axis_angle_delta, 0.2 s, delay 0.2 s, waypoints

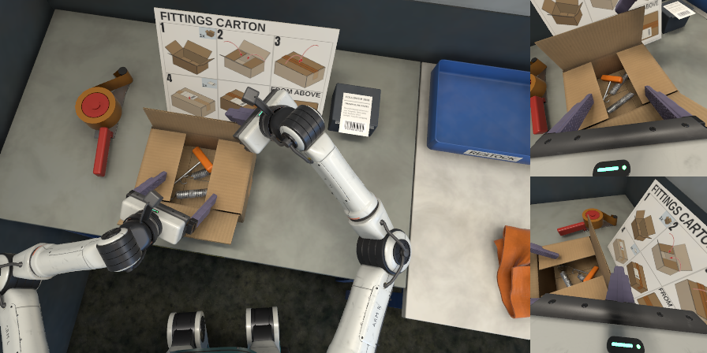R 645 -95 195, 46 51 -73, 75 -66 1, 0. L 498 24 120, 59 -31 -74, -47 -88 0, 122. Base. Camera 268 -148 995, 27 -1 -96, -6 -100 0

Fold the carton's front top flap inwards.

right position: -5.7 1.5 -3.0; rotation: -0.18 0.79 0.59 1.7
left position: 0.2 0.1 -0.2; rotation: -0.30 -0.04 -0.95 0.6; gripper: 12.2
base: 0.0 0.0 0.0
